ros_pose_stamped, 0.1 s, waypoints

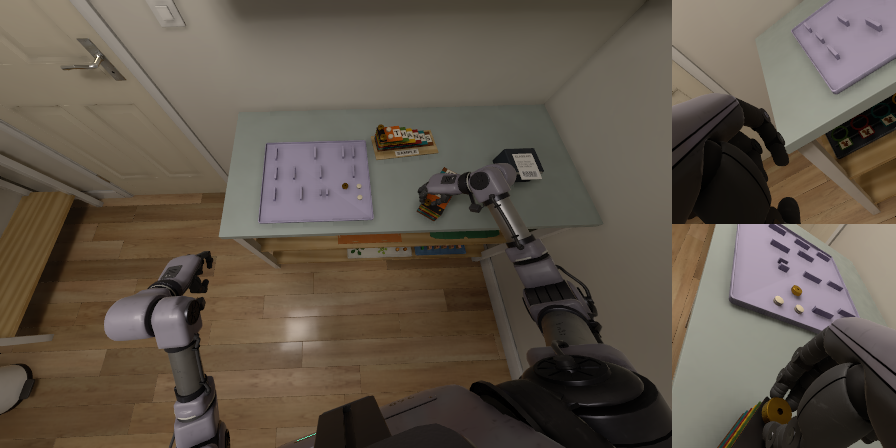R 460 -434 77, -1 0 -100, 67 74 -1, 17, tips 14 30 124, 22 63 125, 5 62 124, -11 40 62, -27 38 56. L 409 298 146, 0 0 -100, -99 15 0, 15, tips 15 -25 109, 23 -67 109, 5 -43 74, -11 -40 66, -27 -38 59. Base. Head -17 69. Camera 213 -17 784, 34 -11 -93, -29 -96 0
right_pose: {position: {x: 0.4603, y: -0.4345, z: 0.0769}, orientation: {x: -0.358, y: -0.934, z: 0.004, w: 0.004}}
right_gripper: {position: 0.0172}
right_thumb: {thumb_x: 0.0141, thumb_y: 0.0301, thumb_z: 0.1236}
right_index: {index_x: 0.0219, index_y: 0.0628, index_z: 0.1249}
right_middle: {middle_x: 0.0050, middle_y: 0.0617, middle_z: 0.1245}
right_ring: {ring_x: -0.0114, ring_y: 0.0405, ring_z: 0.0618}
right_little: {little_x: -0.0272, little_y: 0.0379, little_z: 0.0563}
left_pose: {position: {x: 0.4094, y: 0.2984, z: 0.1464}, orientation: {x: 0.651, y: -0.759, z: 0.000, w: 0.002}}
left_gripper: {position: 0.0151}
left_thumb: {thumb_x: 0.0152, thumb_y: -0.0252, thumb_z: 0.1086}
left_index: {index_x: 0.0227, index_y: -0.0673, index_z: 0.1093}
left_middle: {middle_x: 0.0050, middle_y: -0.0433, middle_z: 0.0739}
left_ring: {ring_x: -0.0113, ring_y: -0.0401, ring_z: 0.0658}
left_little: {little_x: -0.0271, little_y: -0.0377, little_z: 0.0592}
base: {forward: 0.0000, left: 0.0000, turn_left: 0.000}
head: {pan: -0.299, tilt: 1.201}

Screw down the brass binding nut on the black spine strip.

right_pose: {position: {x: 0.4605, y: -0.4336, z: 0.0774}, orientation: {x: -0.634, y: -0.774, z: 0.003, w: 0.002}}
right_gripper: {position: 0.0021}
right_thumb: {thumb_x: 0.0170, thumb_y: 0.0410, thumb_z: 0.1206}
right_index: {index_x: 0.0214, index_y: 0.0571, index_z: 0.1232}
right_middle: {middle_x: 0.0050, middle_y: 0.0569, middle_z: 0.1226}
right_ring: {ring_x: -0.0114, ring_y: 0.0405, ring_z: 0.0583}
right_little: {little_x: -0.0272, little_y: 0.0384, little_z: 0.0536}
left_pose: {position: {x: 0.4105, y: 0.2983, z: 0.1463}, orientation: {x: 0.650, y: -0.760, z: -0.001, w: 0.001}}
left_gripper: {position: 0.0152}
left_thumb: {thumb_x: 0.0151, thumb_y: -0.0253, thumb_z: 0.1086}
left_index: {index_x: 0.0233, index_y: -0.0673, index_z: 0.1093}
left_middle: {middle_x: 0.0050, middle_y: -0.0433, middle_z: 0.0741}
left_ring: {ring_x: -0.0114, ring_y: -0.0400, ring_z: 0.0656}
left_little: {little_x: -0.0273, little_y: -0.0374, little_z: 0.0591}
base: {forward: 0.0000, left: 0.0001, turn_left: 0.000}
head: {pan: -0.296, tilt: 1.201}
